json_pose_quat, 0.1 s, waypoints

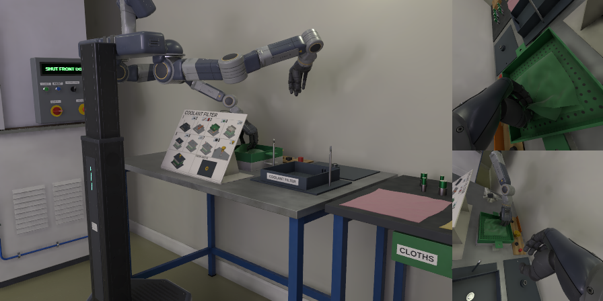R 449 -550 1213, 10 14 -98, 57 80 18, 25, tips 15 27 124, 21 67 125, 4 67 125, -13 67 121, -27 69 110. L 538 -194 938, 15 20 -97, -19 97 17, 9, tips 16 -38 122, 21 -60 124, 4 -63 124, -12 -60 122, -28 -62 109. Base. Camera -905 -1586 1270, 67 72 -17, 73 -69 -1
{"right": {"position": [0.449, -0.550, 1.213], "rotation": [0.027, 0.302, 0.949, 0.085], "gripper": 0.025, "thumb": [0.015, 0.027, 0.124], "index": [0.021, 0.067, 0.125], "middle": [0.004, 0.067, 0.125], "ring": [-0.013, 0.067, 0.121], "little": [-0.027, 0.069, 0.110]}, "left": {"position": [0.538, -0.194, 0.938], "rotation": [0.086, -0.090, 0.988, 0.094], "gripper": 0.009, "thumb": [0.016, -0.038, 0.122], "index": [0.021, -0.060, 0.124], "middle": [0.004, -0.063, 0.124], "ring": [-0.012, -0.060, 0.122], "little": [-0.028, -0.062, 0.109]}, "base": [0.000, 0.000, 0.000]}

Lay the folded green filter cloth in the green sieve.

{"right": {"rotation": [0.026, 0.303, 0.949, 0.087], "ring": [-0.012, 0.067, 0.122], "little": [-0.027, 0.068, 0.109]}, "left": {"position": [0.538, -0.190, 0.945], "rotation": [0.091, -0.091, 0.987, 0.093], "gripper": 0.022, "thumb": [0.015, -0.027, 0.124], "index": [0.021, -0.066, 0.125], "middle": [0.004, -0.066, 0.125], "ring": [-0.012, -0.067, 0.122], "little": [-0.028, -0.069, 0.109]}, "base": [0.001, 0.000, 0.000]}
